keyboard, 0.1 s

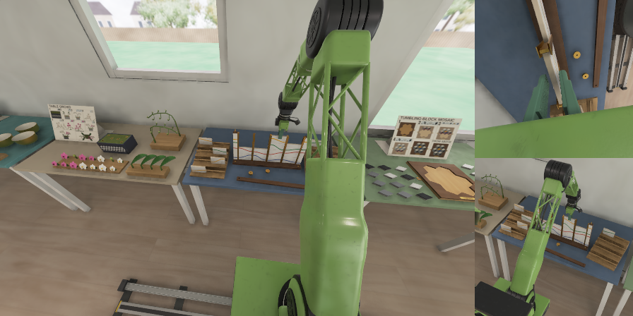R 269 609 814, 0 100 -1, -11 -1 -99, 20. Base. Camera 1588, 0 70 72, 100 0 0

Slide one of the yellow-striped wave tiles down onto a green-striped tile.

> z7
